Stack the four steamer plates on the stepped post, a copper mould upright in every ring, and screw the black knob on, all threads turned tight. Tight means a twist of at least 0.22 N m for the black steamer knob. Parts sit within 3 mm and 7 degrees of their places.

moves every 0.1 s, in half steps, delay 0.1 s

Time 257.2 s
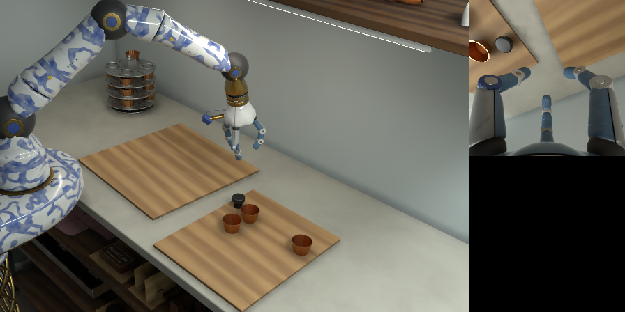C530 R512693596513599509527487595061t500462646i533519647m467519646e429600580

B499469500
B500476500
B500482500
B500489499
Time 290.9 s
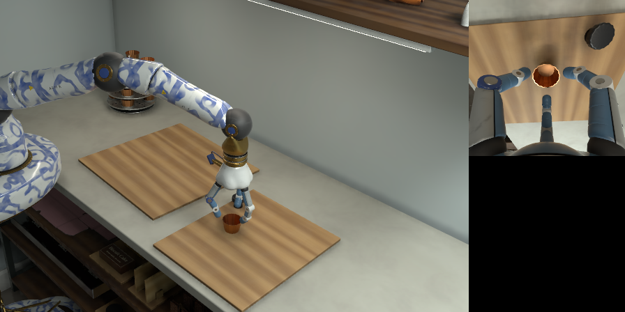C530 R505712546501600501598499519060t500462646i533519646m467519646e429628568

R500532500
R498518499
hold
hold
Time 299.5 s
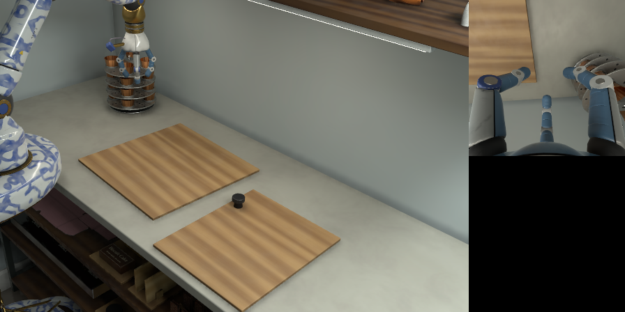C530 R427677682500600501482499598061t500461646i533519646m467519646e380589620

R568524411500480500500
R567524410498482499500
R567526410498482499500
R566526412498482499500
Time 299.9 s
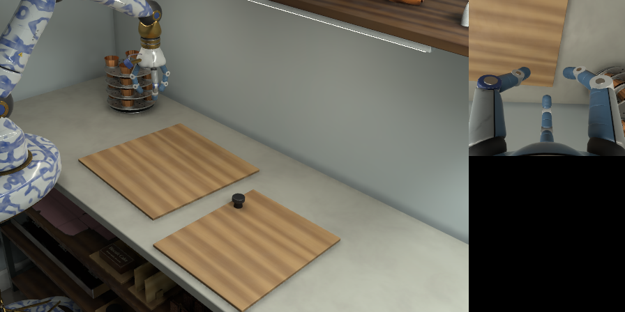C530 R440682665500600501470499595061t500461646i533519646m467519646e386588612

R567526410500482500500
R567524410500482500500
R567524410500482500500
R567524410498480499500
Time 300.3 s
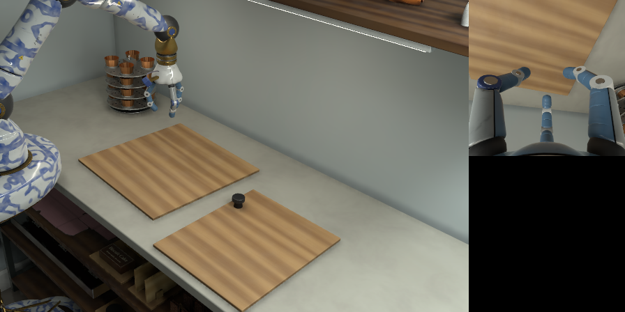C530 R455688644499600501456499590061t500461646i533519646m467519646e394589605

R567526410498482499500
R567524413501482498500
R566524412501482498500
R567524410500482500500
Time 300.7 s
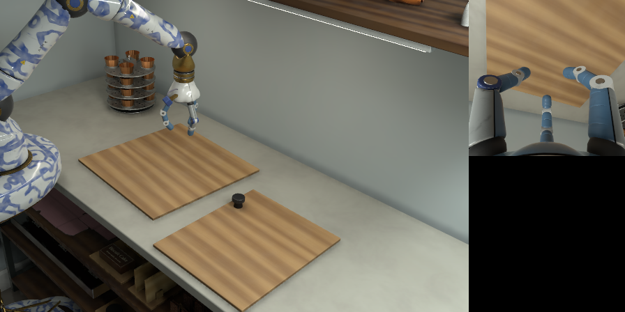C530 R469693625500600500444500583061t500461646i533519646m467519646e403593598

R567526413498482499500
R568526411500482497500
R568526409501482498500e543542464
R567524410501482498500
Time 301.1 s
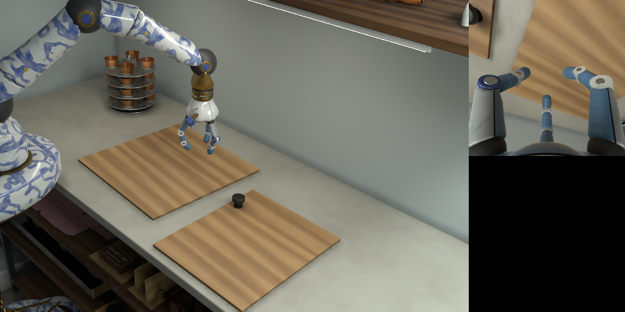C530 R484698607500600500433500575061t500461646i533519646m467519646e412601589

R567526413498480499500
R567526413500480497500
R567526410500482497500
R565524413501484498500
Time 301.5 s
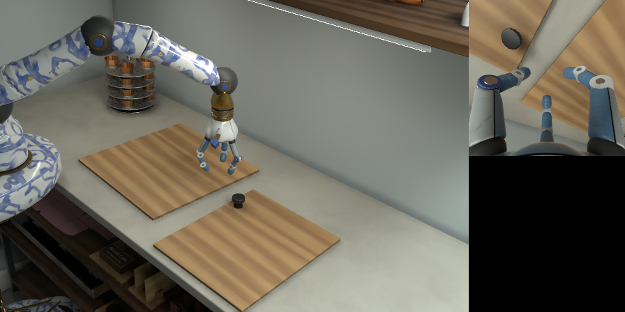C530 R498704588500600500423500564061t500461646i533519646m467519646e422612581

R552524431500486500500
R535526454498490499500
R519520477
R507510493500498497500
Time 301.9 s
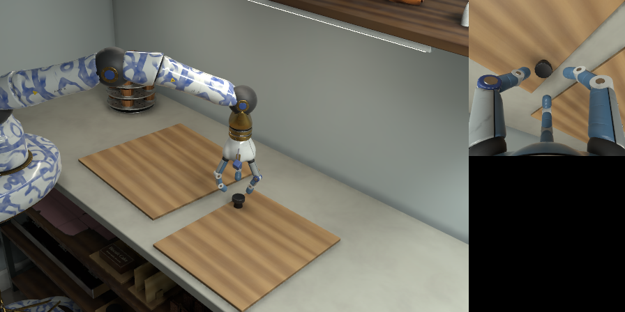C530 R508709573499600501417499556061t500461646i533519646m467519646e429628573

hold
hold
hold
hold
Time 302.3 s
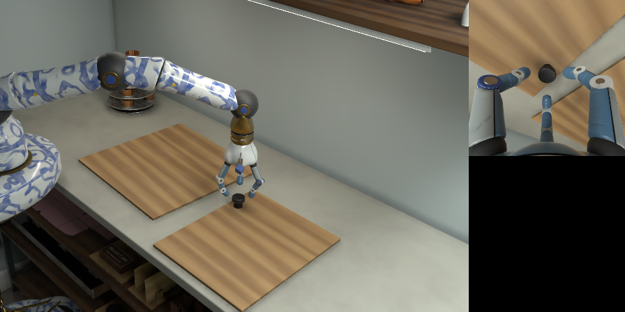C530 R509710572500600500417500555061t500461646i533519646m467519646e430630573

R500514500t500504500i496498500m504498500
R500530500
R500536500t500504500m504498500
R498532499t500501500
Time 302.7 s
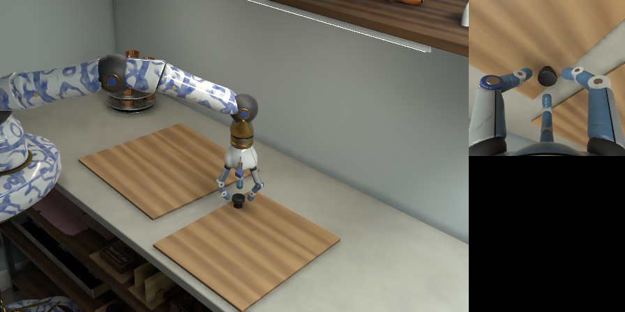C530 R509713572500600500417500556055t500464646i530518646m469518646e430631573

R498520499t500505499i494496499m506496498
Rt500501500i500499500m501499500
Rt500505499i495497499m506497499
Rt500499501i501501501m498501501
Rt500501501i499500501m500500501
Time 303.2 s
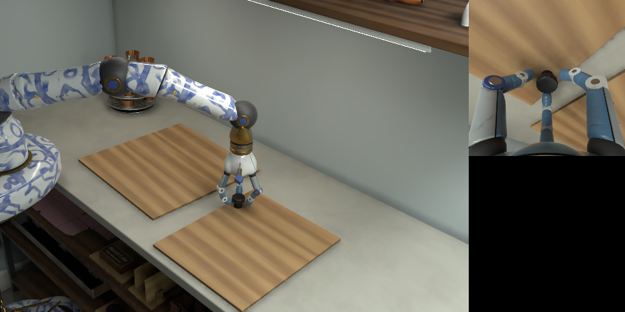C530 R509718572500600500417500556046t500468646i527515646m474515646e431633573

Rt500503501i498499501m502499501
Rt500505500i496498500
Rt500505500i496498500m504498500
Rt500505500i496498500m504497500
Rt500503499i497498499m503498499
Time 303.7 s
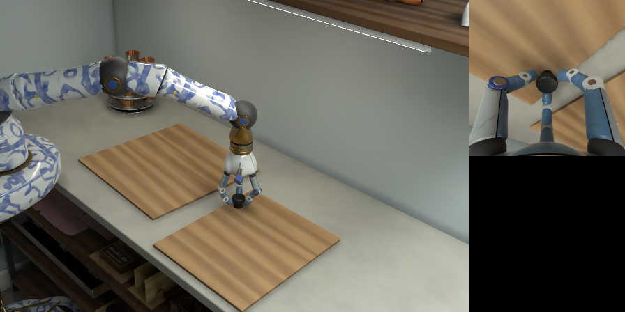C530 R509718572500600500417500556038t500473647i523514646m476514647e431633573

Rt500512495i485491493m515491493
Rt500502499i498499499m503499499
Rt500509497i490494496m511494496
Rt500516493i480489489m520488489
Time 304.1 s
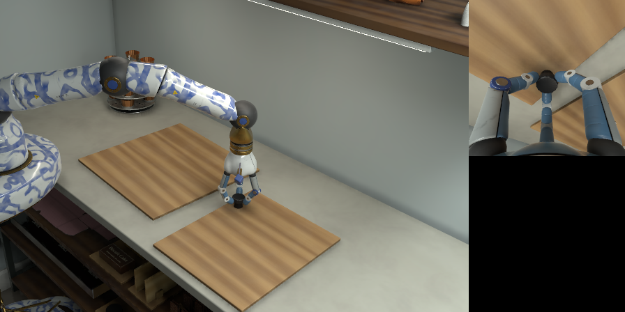C530 R509718572500600500417500556031t500477646i521512646m479512646e431633573

R499496502t500522490i473485484m527484484
R499478502t500520490i475486485m525486485
R496458509t500518492i477487487m523487487
R481454540500492500500t500516492i479488488m521488488
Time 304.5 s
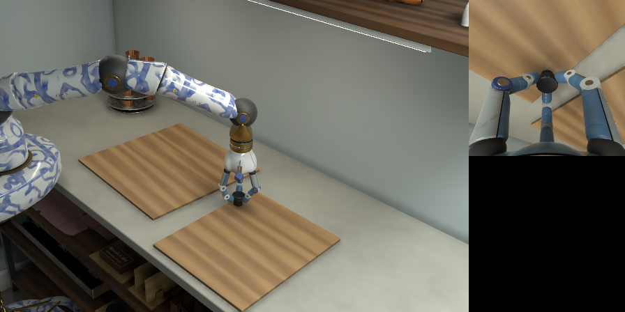C530 R509715572501600500417500556029t500478646i520511645m481511646e430632573

R464460575500484500500t500515493i480489489m520489489
R454462592500480500500i481489490m519489490
R451462595500480503500t500514494m518489491
R451462595500480503500i482490491m518490491
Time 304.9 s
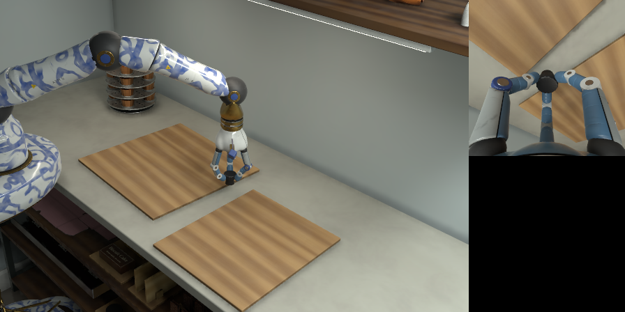C530 R502706587501600500411501546029t500478646i520511645m481511646e425619578

R452462598500480500500
R452462598500480500500t500513494m518490491
R452464598500480503500
R454464595500480503500t500513495i483490492m517490492
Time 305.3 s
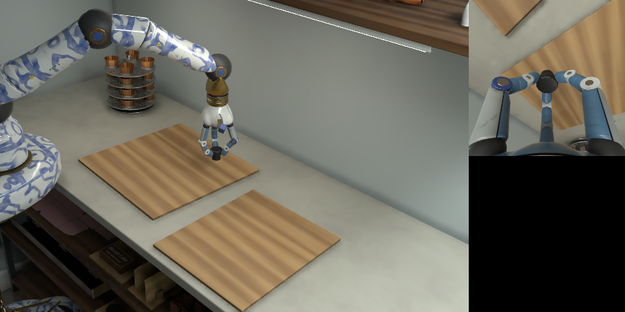C530 R493700605501600500406501535029t500478646i520512646m480511646e419608587

R453464597502480501500
R452462598500478500500
R452462598500478500500t500512495i484491492m516491492
R454464595500480500500t500511495i485492493m514492493
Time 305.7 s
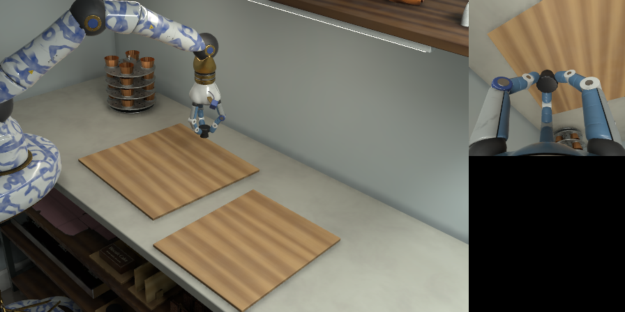C530 R482691628501600500402501518029t500478646i520511646m480511646e413602594

R457468585500482503500t500510496i486493494
R467476567500486503500i487493494m513493494
R479486544502492501500m512493494
R489494522500496500500t500509496i488493494
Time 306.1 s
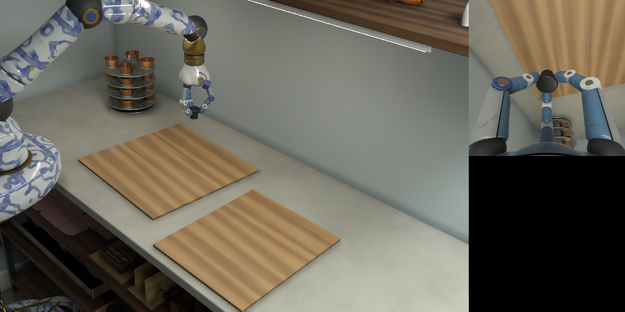C530 R474686643500600500400500507029t500478646i520512646m480511646e409600601

hold
hold
hold
Rt500511496i486493494m513493494
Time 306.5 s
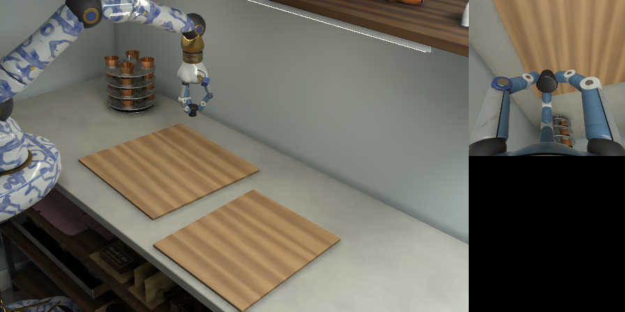C530 R473685646500600500400500506030t500477646i520511646m480511646e408600602

B500505500
B500515500
B501526500
B501535500
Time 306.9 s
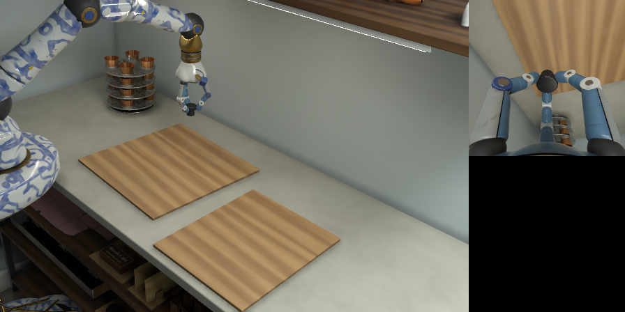C530 R472685647500600500400500506029t500478646i520512646m480511646e406600604

Rt500509496i488493494m512493494 B501542500
B501549500
Ri489494495m511494495 B501553500
B501555500
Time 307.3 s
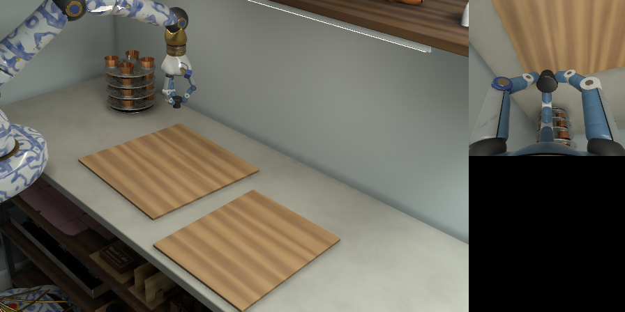C530 R458685662500600500400500506030t500477646i520511646m480511646e395600616

Ri487493494m512493494 B501553500
Rt500510496m513493494 B501550500
B501543500
B501537500
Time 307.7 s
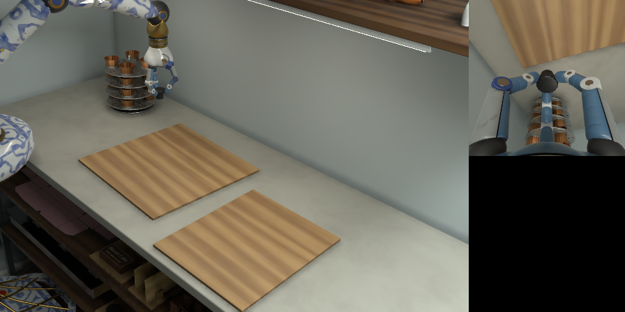C530 R443685678500600500400500505030t500478646i520512646m480511646e380600632

B501527500
B501517500
hold
hold
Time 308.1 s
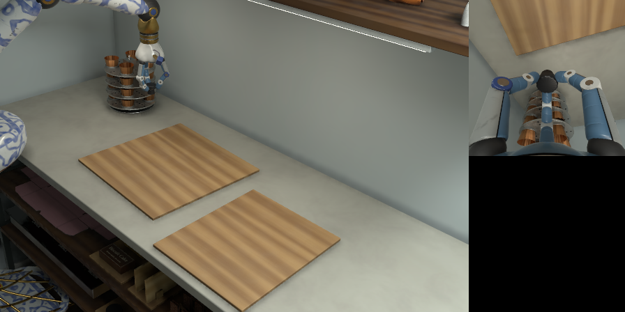C530 R436685685500600500400500506030t500478646i520512646m480511646e372600641

hold
hold
R497478505500498500500
R493460513500494500500
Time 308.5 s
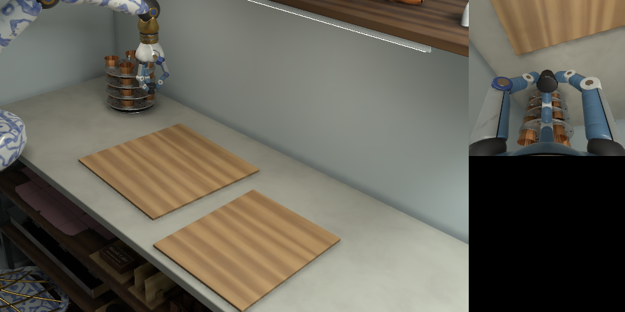C530 R436685685500600500400500506030t500478646i520512646m480511646e371600641

R478454541500484500500
R464464570500472500500
R456470589500466500500
R454476592500464500500
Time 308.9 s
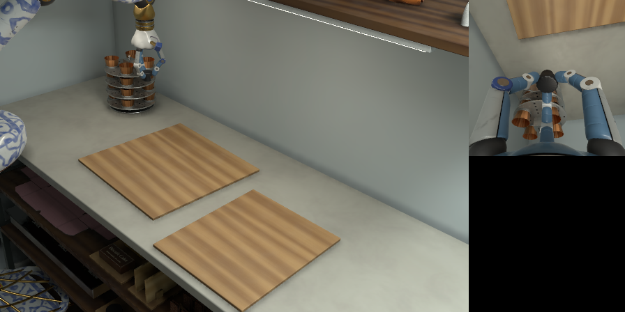C530 R431676695500600500400500491030t500478646i520512646m480511646e369599644

R451478593500462500500
R450478594500462500500
R452478594502464501500
R454476592502464501500
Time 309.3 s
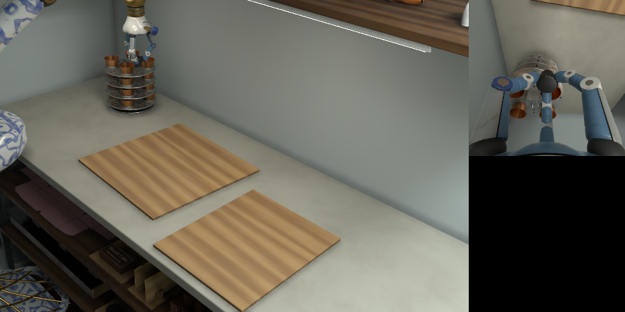C530 R421671715501600500406501465030t500478646i520512646m480511646e367602653

R453478589502464501500
R457482580500468500500
R471496558500476500500
R484510533500486500500
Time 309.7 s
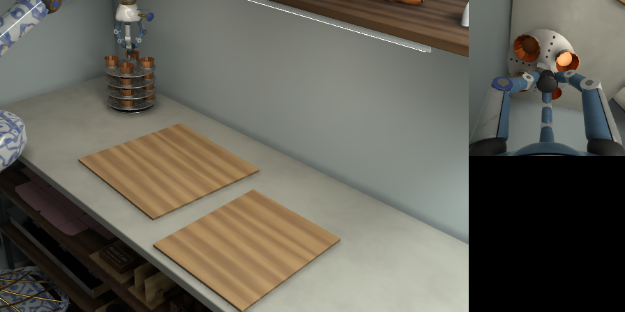C530 R412667732500600500418500443030t500478646i520512646m480511646e365611665

R495510514
hold
R500500500
hold
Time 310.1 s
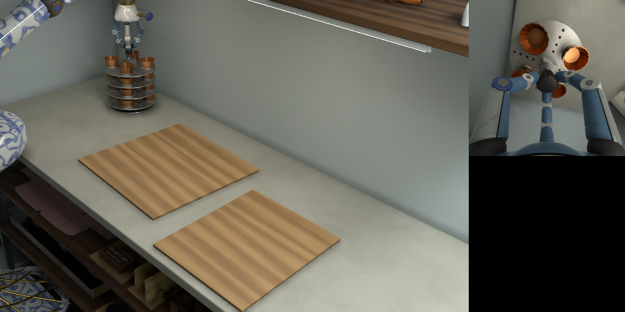C530 R411669735500600500420500440030t500478646i520512646m480511646e364615669

hold
R501506498
R501514498
R500516500
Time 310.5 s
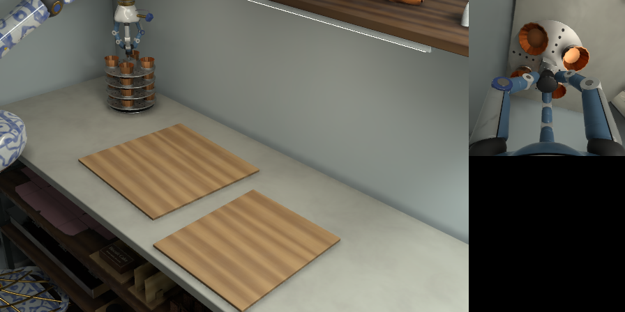C530 R411669735500600500420500440030t500478646i520512646m480511646e364615669

R500514500
R500514500
R500512500
R500508500
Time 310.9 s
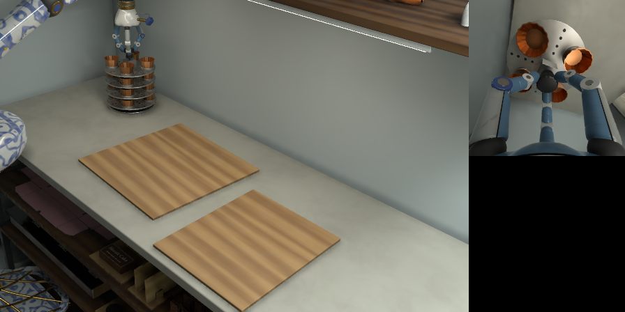C530 R411673735500600500420500440030t500478646i520512646m480511646e364614668

hold
hold
R500500500500546500500
R500500500500592500500
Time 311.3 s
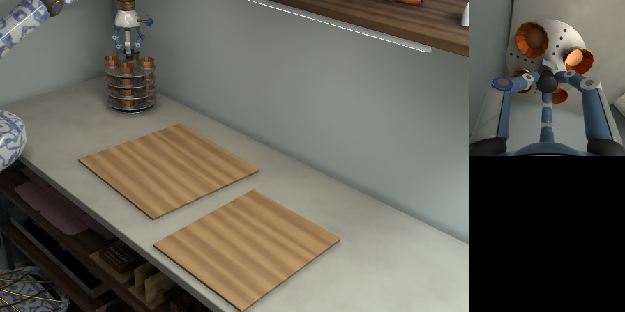C530 R411674735500600500420500440030t500478646i520512646m480511646e365614668

R501500498500616500500
R501500498500616500500
R501500498500616500500
R501500498500614500500
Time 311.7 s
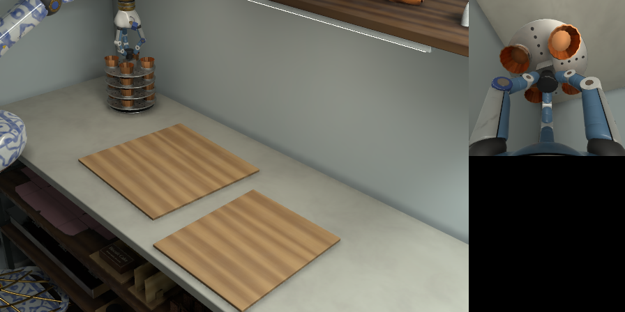C530 R411674735500600501402500519030t500478646i520511646m481512646e363614669

R500500500500618500500
R500500500499618502500
R500500500499616502500
R500500500500614500500
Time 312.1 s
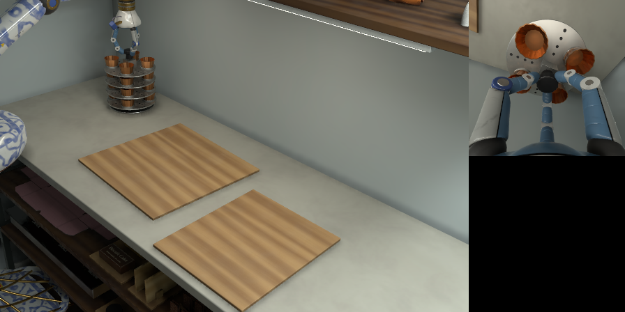C530 R411674735499600501449499586030t500478646i521511646m481512646e361613670

R500500500500614500500i486494494m512491494
R501500498500616500500
R500500500500616500500
R500500500500618500500
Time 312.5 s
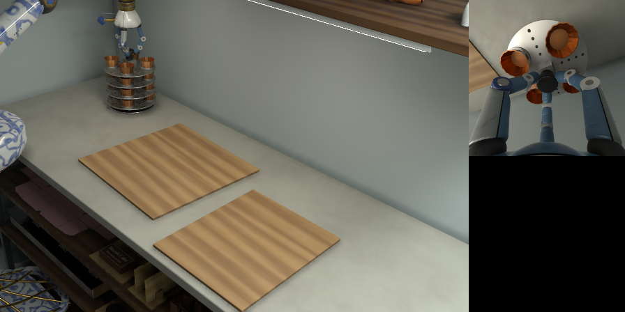C530 R411674735500600501518499598029t500478646i521511646m481511646e360613672

R500500500500616500500
R500500500500616500500
R500500500500616500500
R500500500500616500500
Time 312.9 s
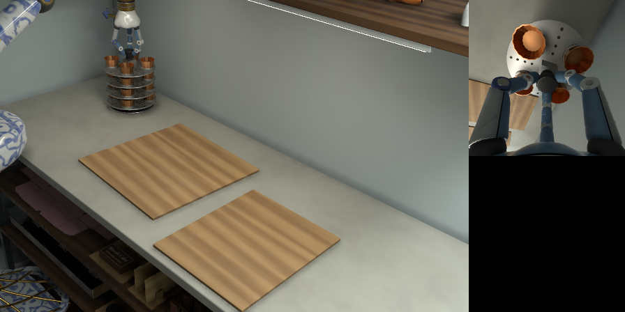C530 R411674735500600501590500544030t500478646i520511646m481511646e358613673

R500500500500616500500
R500500500500616500500
R500500500500614500500
R500500500500616500500
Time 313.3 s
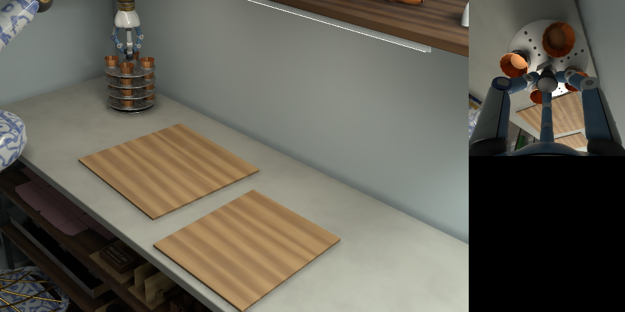C530 R411674735500600501596501473030t500478646i520512646m480511646e356613675

R500500500498616499500
R500500500498616499500
R502500501500616500500
R500500500501606498500
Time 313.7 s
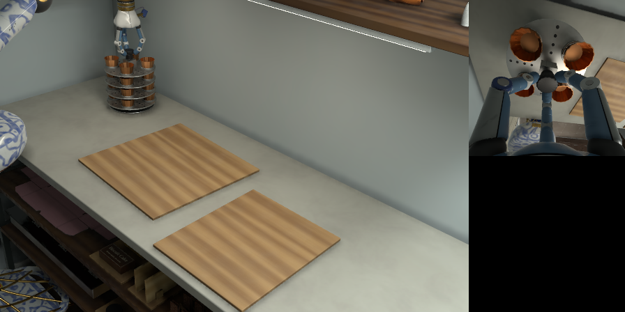C530 R411674735500600501535501406030t500478646i520512646m480511646e354614677

R500500500501568498500
R501500498500528500500
hold
hold
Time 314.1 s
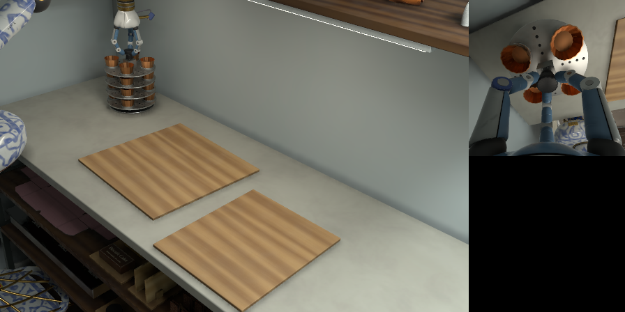C530 R411674735500600501494501400030t500478646i520512646m480511646e353614677

R500500500500498500500t501508497i490496496m509494496
R501500498500494500500t500503499i496498499m503498499
R501500498500486500500t500499500i501500500m499500500
R501500498500474500500t500499500i501500500m499501500
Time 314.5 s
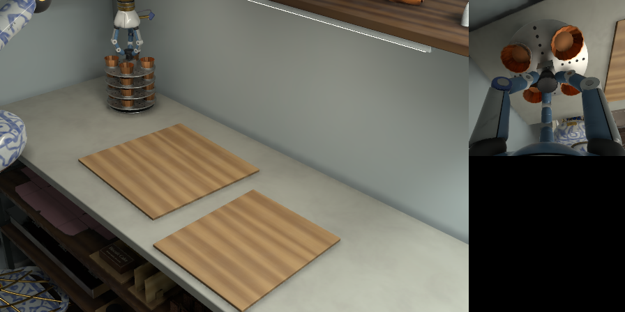C530 R411674735500600501496501400030t500477646i520512646m480511646e353614677

R500500500500450500500t500499500i502501500
R500500500500428500500t500498500i502501500m499502500
R500500500500404500500t500494500i505503500m495504500
R501498498500390500500t500494500
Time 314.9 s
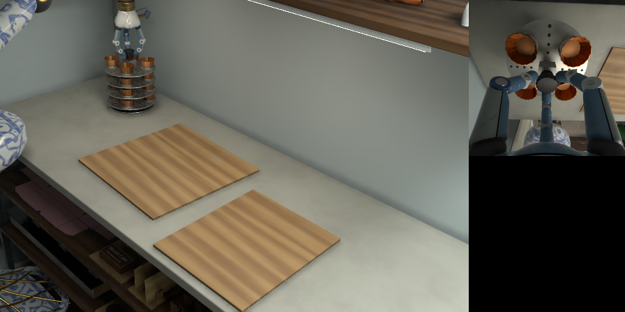C530 R411674735500600501537501407036t500474647i522513646m477512646e354614677

R500498500500384500500
R500500500500382500500i502501500
R500500500500380500500
R500500500500384500500
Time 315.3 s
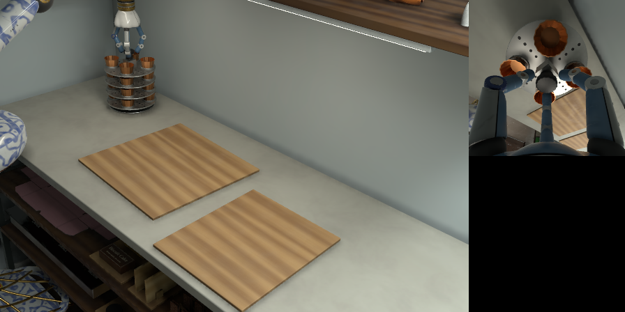C530 R411674735500600501594500466046t500469647i526516646m473515647e356613675

R500498500499382502500
R500498500499382502500
R501500498500384500500
R500500500500382500500
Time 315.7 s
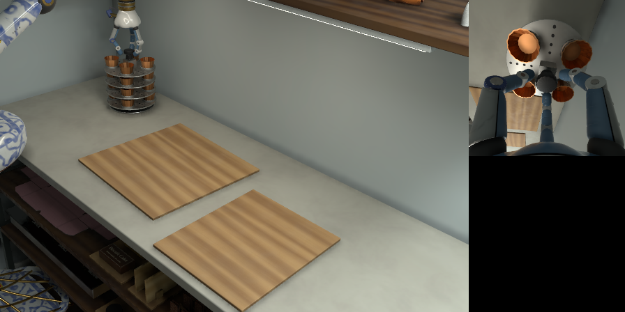C530 R411674735500600500587500549046t500469647i527516646m473516647e358614674

R498500499500384500500
R500500500500384500500
R500500500500382500500
R500500500500382500500
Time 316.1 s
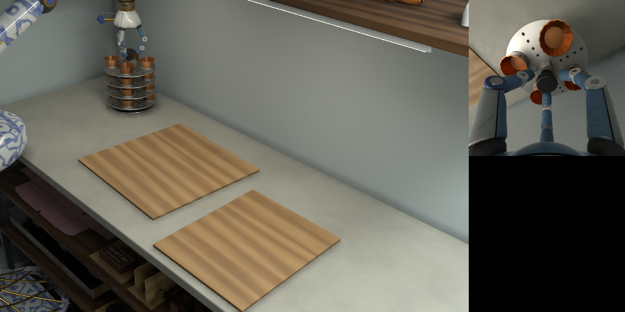C530 R411674735500600501532499595046t500469647i527516646m473516647e359613672

R498500499500382500500
R498498499500384500500
R500498500500382500500e504502498
R500500500500382500500
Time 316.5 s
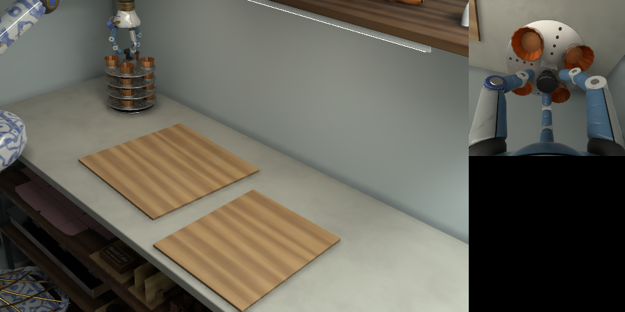C530 R411674735500600501441499581046t500469647i527516646m473516647e361613670

R500500500500382500500
R501498498500382500500
R500500500500382500500
R500500500500390500500
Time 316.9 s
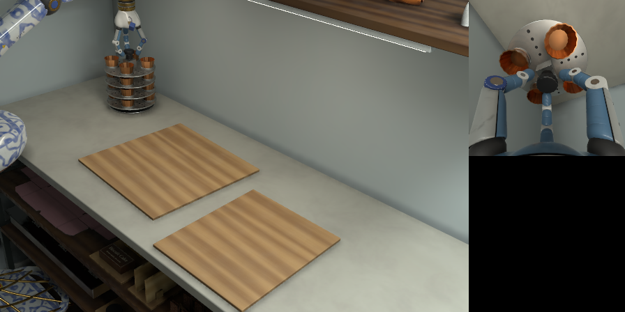C530 R411674735500600501400500508046t500469647i527516646m473516647e363613669

R500500500500430500500
hold
hold
hold
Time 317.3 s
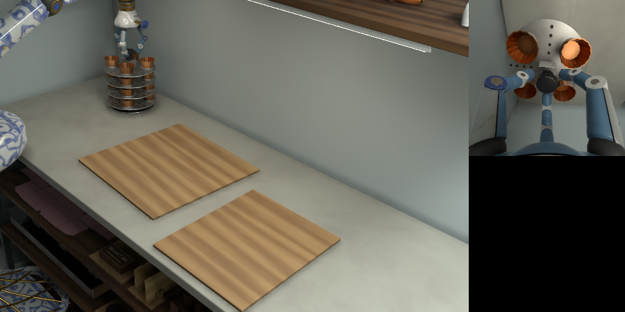C530 R411674735500600501406500467046t500469647i527516646m473516647e364614668

Rt500505500i497498500m504498500
hold
Rt500505500i497498500m504498500
Rt500505500i497498500m504498500
Ri497498500m504498500
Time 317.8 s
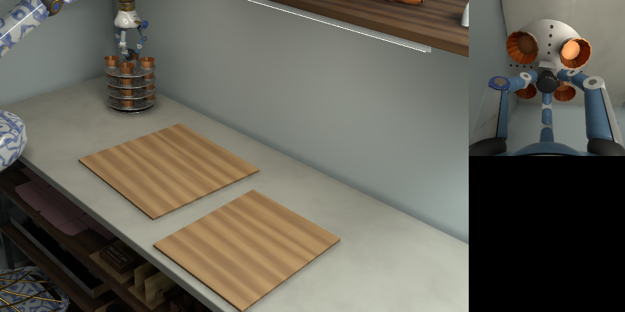C530 R411674735500600501406500467037t500474647i524514646m477513647e364614668

Ri496498500
Rt500503499i496498499m505497498
Rt500508497i491495496m510494495
Rt500511495i489493494m513492493
Rt500509496m512493494
R498498499500524500500i491494496m511493495
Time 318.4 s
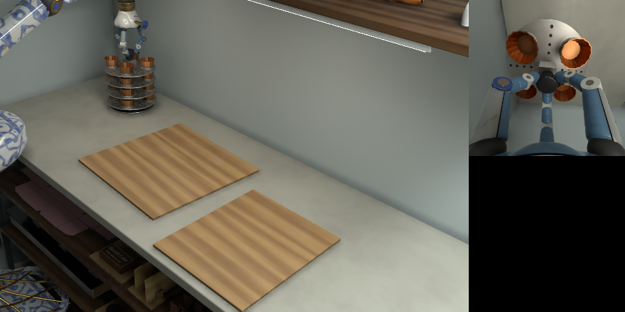C530 R411674735500600501406500467030t500478646i520512645m480512646e364614668

R498498499500568500500i490494496m512493495
R498498499500602500500t500510496i489494495m512492494
R500498500500614500500i487494494m513491493
R500498500500616500500t500512494i486493493m515490492
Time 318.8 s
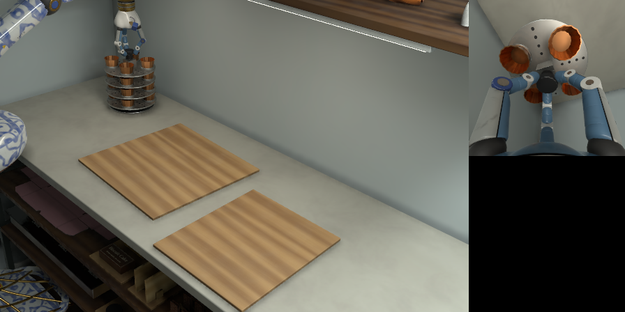C530 R411674735500600501402500518030t500478646i521511645m480512646e363613669

R500498500500616500500t500514494i484492492m516489491
R500498500500616500500i482491491m517488490
R500498500500614500500t500515493i481491490m518487490
R500498500500614500500
